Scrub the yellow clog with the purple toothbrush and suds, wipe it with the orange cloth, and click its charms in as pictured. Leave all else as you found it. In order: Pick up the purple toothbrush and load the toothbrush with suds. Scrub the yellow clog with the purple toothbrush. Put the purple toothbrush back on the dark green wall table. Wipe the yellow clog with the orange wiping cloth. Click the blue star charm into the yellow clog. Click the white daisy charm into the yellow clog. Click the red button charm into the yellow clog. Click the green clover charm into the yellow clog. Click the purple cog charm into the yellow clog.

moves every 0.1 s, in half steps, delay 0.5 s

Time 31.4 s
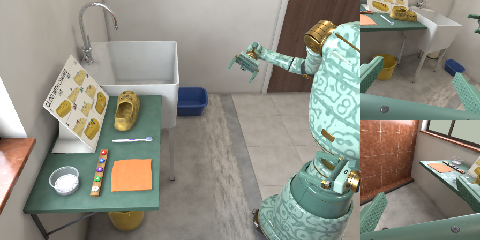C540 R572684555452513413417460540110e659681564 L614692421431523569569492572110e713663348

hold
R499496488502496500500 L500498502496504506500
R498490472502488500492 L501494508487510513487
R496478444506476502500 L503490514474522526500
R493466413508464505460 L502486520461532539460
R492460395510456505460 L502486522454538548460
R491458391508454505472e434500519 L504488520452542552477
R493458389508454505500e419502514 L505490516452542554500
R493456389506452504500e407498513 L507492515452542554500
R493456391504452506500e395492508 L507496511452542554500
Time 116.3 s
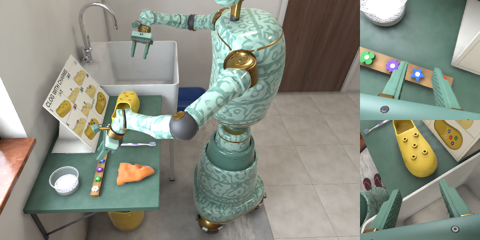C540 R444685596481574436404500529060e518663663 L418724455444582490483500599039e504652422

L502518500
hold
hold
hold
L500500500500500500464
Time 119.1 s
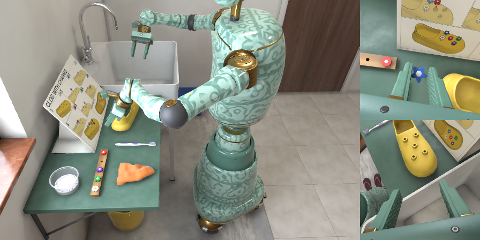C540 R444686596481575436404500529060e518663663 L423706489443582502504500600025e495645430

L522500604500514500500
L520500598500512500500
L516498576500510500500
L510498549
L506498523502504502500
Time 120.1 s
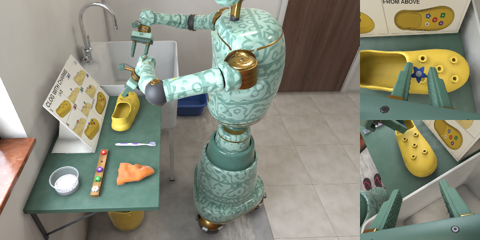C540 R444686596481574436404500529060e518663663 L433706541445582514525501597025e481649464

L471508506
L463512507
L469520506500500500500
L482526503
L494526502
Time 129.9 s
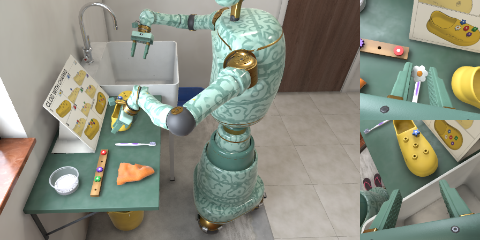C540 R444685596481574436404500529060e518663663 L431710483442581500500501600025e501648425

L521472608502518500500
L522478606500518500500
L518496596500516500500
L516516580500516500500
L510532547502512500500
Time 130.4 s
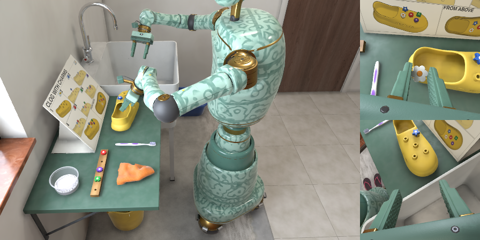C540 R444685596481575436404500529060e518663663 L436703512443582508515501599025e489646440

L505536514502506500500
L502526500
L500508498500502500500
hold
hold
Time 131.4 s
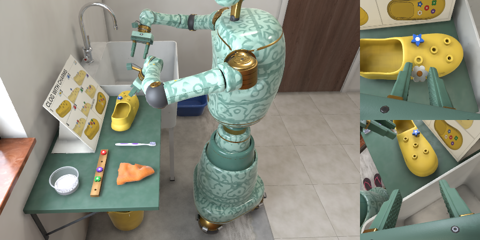C540 R444685596481574436404500529060e518663663 L441706541446582519533500594025e482649460

L467512507
L467520507
L479526506
L492526501
L498522500
L500518500
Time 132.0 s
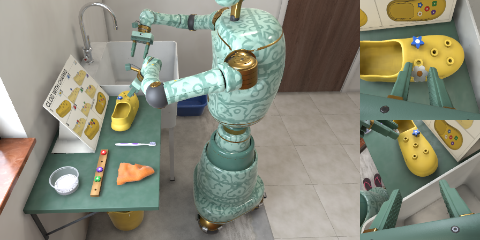C540 R444685596481574436404500529060e518663663 L438707542446582519533500594025e481650462

L502518500
L502522500
L502524500
L502524500
hold
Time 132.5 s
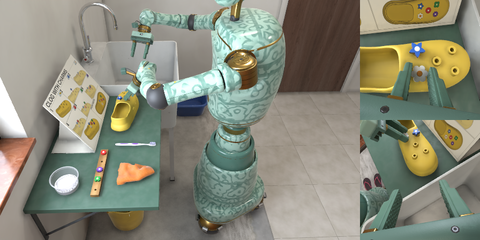C540 R444685596481574436404500529060e518663663 L434713543446582519533500594025e482653464

hold
hold
L502512500
L502506500
L502500500
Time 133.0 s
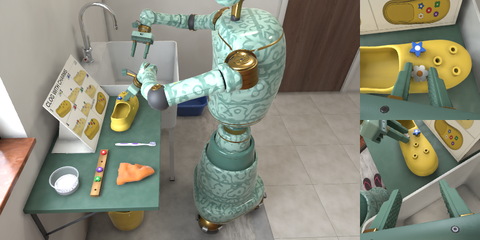C540 R445685596480574436404500529060e518663663 L434714543444581519533501594025e482654464

L502494500
L502492502
hold
hold
hold
L502502498
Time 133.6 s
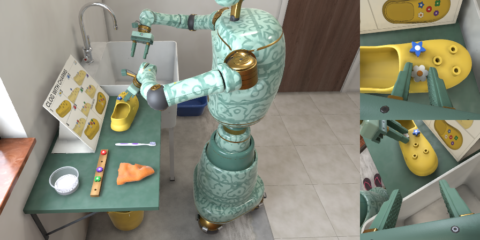C540 R444686596481574436404500529060e518663663 L434714543446582519534500594025e482654464

L502504498500500500510
L500504500500500500507
L500502500
hold
hold
hold
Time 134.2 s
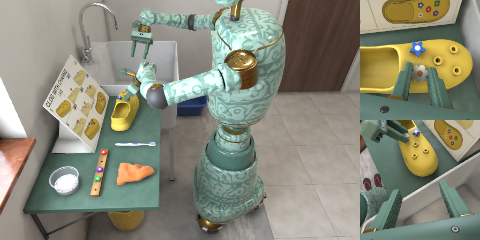C540 R444685596480574436404500529060e518663663 L434714543446582519533501594025e482654464

L500488500
L500476496
L498462480500496500500
L491458459500494500500
L485470433500490500500
L479486410500486500503
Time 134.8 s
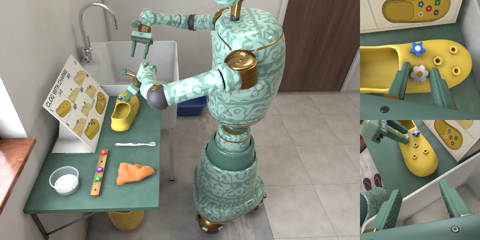C540 R444685596481574436404500529060e518663663 L434714543446582519533501594032e482654464

L478494400500486498500
L478494398500486498500
L478494400500486500500
L478496400500484500500
L478496398500484500500
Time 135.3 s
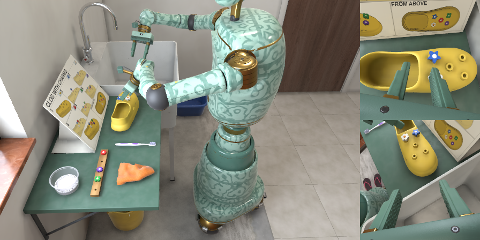C540 R444685596481574436404500529060e518663663 L431706532445582516528500596032e483649457

L478494398500486500503
L478494400498486500500
L478496400498484500500
L478500400500484500500
L480508404500484498500
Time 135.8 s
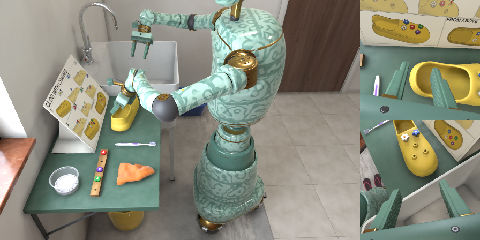C540 R444685596481574436404500529060e518663663 L425705504444582508514500599035e490647439

L484538422500484498500
L490572449500486500500
L494588475500488500500
L499588492500492500500e492536519
L502564500500496502500
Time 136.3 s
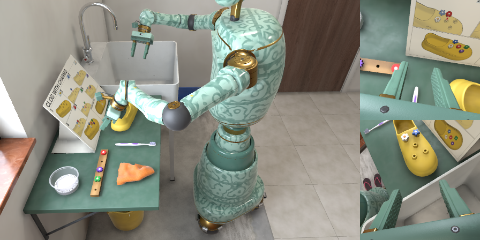C540 R444685596481574436404500529060e518663663 L419704477443582500500500600038e499645426

L502534502
L502514504
L502504502
hold
hold
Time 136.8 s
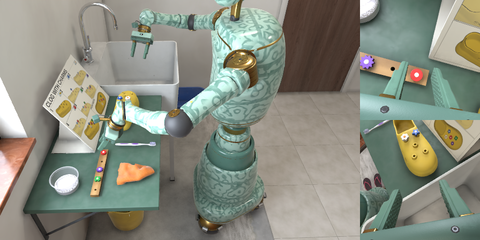C540 R444685596480574436404500529060e518663663 L417723467445583494490500599038e500653427

L500512500
L498524500500500500497
L500526500
L500520500
hold
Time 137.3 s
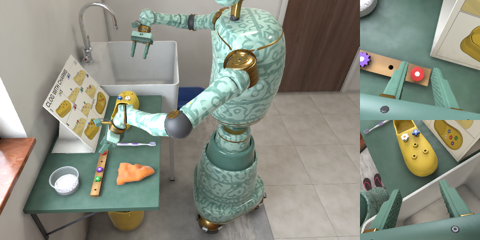C540 R444685596481574436404500529060e518663663 L417727468444583494490500599038e500655428

L502502500
hold
L502500500500500500465
hold
hold
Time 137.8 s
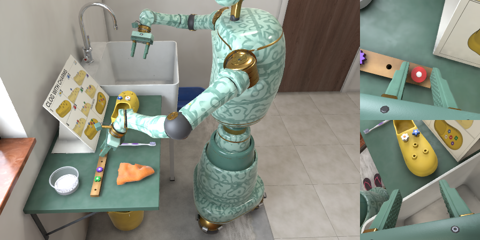C540 R444685596481574436404500529060e518663663 L417732467444583494490500599035e500658429

L500498500
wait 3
L500486500
L500468500
L502438500500502500500
L502414504500506500500
L505400516500508500500
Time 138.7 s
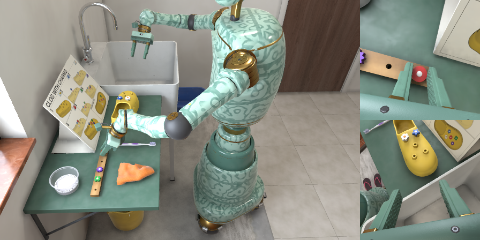C540 R444685596481574436404500529060e518663663 L417732467444583494490500599023e500658429

L509406535498512500500
L517436568498514500500
L522470596500516500500
L525492610500516500500e465496541
L525498614500516500500
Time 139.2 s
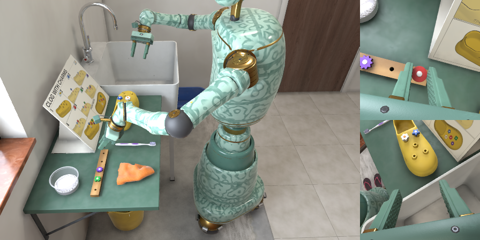C540 R444685596481574436404500529060e518663663 L417717468444582496492500600023e501650425

L527500615500516500500
L529502615500516500500
L529502615502516500500
L527502615502516500500
L527502613500516500500
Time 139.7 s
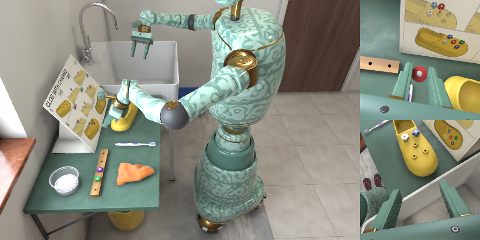C540 R444685596481574436404500529060e518663663 L421706487443582502504500600023e496646430

L529500613500516500500
L527500611502516500500
L526500606502514502500
L522500582500512502500
L516500555500508500500
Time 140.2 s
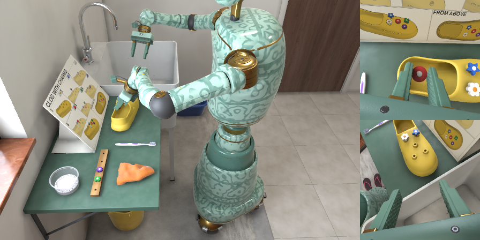C540 R444685596481575436404500529060e518663663 L428707518444582511519500598023e486648447

L508500527
hold
L502498500
hold
L500498500
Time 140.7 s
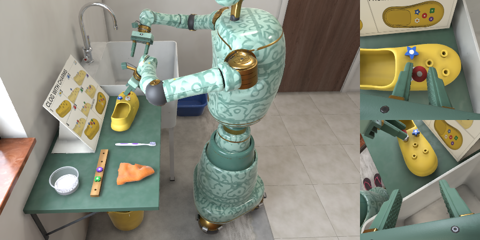C540 R444685596481574436404500529060e518663663 L435707546446582518532501595023e481650467

L494502502
L486506503
L475512506
L469516508
L477522506
L490526503
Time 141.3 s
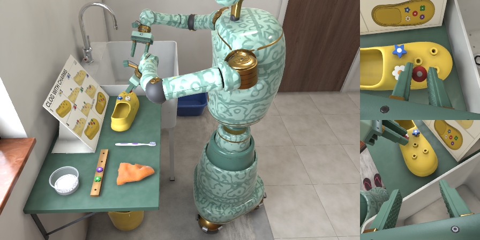C540 R444685596481574436404500529060e518663663 L436707550446582519533500594023e480651470

L498524500
L500518500
L500516500
L502520498
L500522498
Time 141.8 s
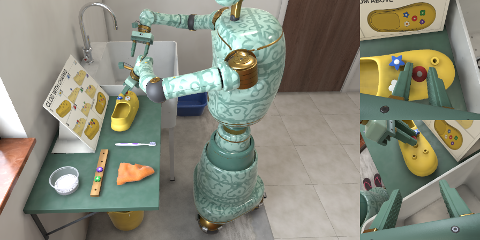C540 R444685596481574436404500529060e518663663 L430711552446582519533500594023e481653473

L500524498
hold
hold
hold
L500514498
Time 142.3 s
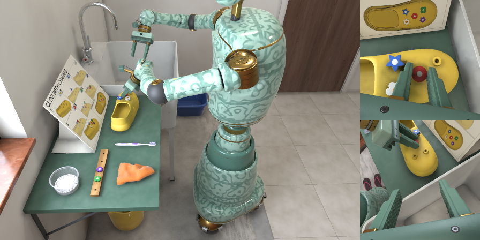C540 R445685596480574436404500529060e518663663 L429714552445581520533500594023e481655474

L500506498
L500500498
L502494498
L502492498
hold
L500496500
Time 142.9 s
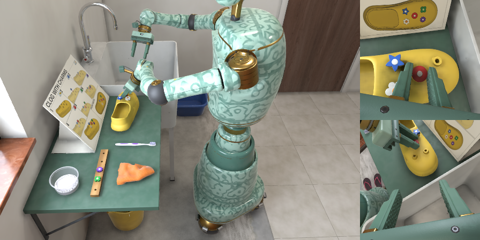C540 R445685596480574436404500529060e518663663 L429715552445581519533500594023e481656474

hold
hold
L502500500
L502504500500500502510
L502504500500500500507
hold
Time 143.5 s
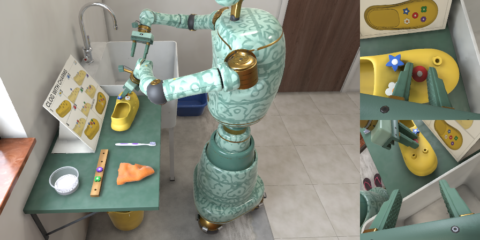C540 R444685596481574436404500529060e518663663 L429714552446582519533500594023e481655474

hold
hold
hold
L500486500
L500468500
L502442498500498502500
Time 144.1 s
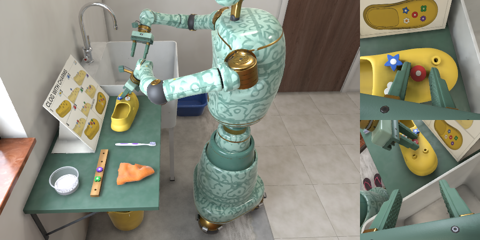C540 R444685596481574436404500529060e518663663 L430715552446582519533500594030e481655474

L501424492500496502500
L497438460500490500500
L492466423498486500500
L490496399500484500500e510486427
L489514389500484500503
L489524385500484498500
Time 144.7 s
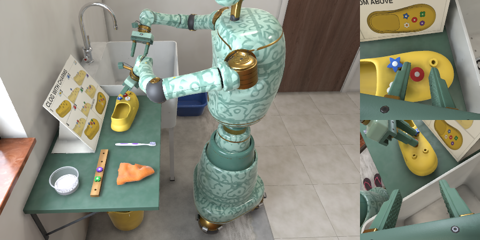C540 R444685596481574436404500529060e518663663 L430706551445582519533500595030e480649472

L489526385500484498500
L491524385498484500500
L491524387498484500500
L489524387500484500500
L489524387500484500500
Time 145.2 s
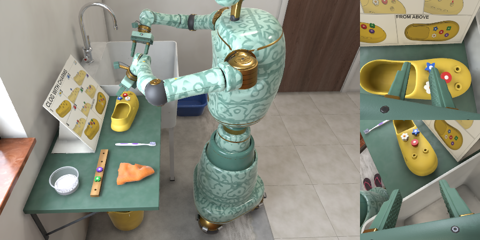C540 R444685596481574436404500529060e518663663 L427701532443581512521500598033e482646457

L491524385500482500500
L491524385500484500503
L491522387500484502500
L491524387498484502500
L489524387498484500500
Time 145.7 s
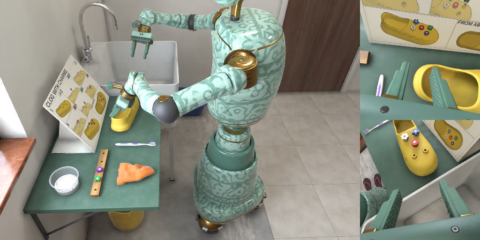C540 R444685596481574436404500529060e518663663 L425708501443582504507500600033e491648437

L491522387500484500500
L491522387500484500500
L491522387500484500500e526496478
L491524391500484500500e519496483
L492526401500486502500
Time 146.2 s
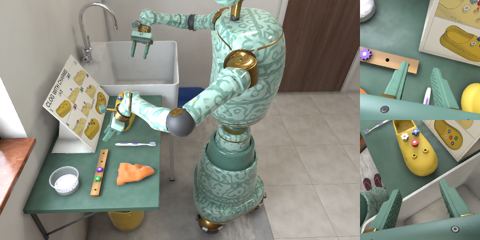C540 R444685596481574436404500529060e518663663 L422715470442581495491500600036e503650423

L497526438500492502500
L500524476
L500514498498498500500
hold
L502500500500500500500
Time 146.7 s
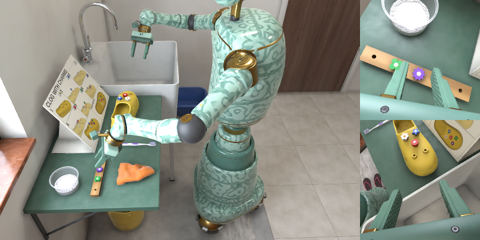C540 R444685596481574436404500529060e518663663 L419721439444582487477500597036e510650417

L502500500
hold
L500500502
L502512500
L502524500
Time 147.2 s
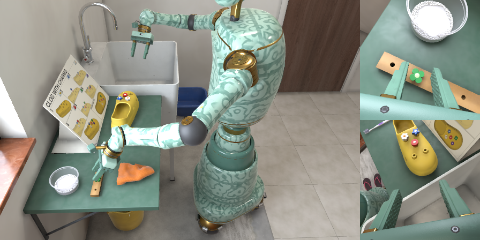C540 R444685596481574436404500529060e518663663 L419726431444581484473501596036e511652417

L502526500
L502520500
hold
L502502500
hold
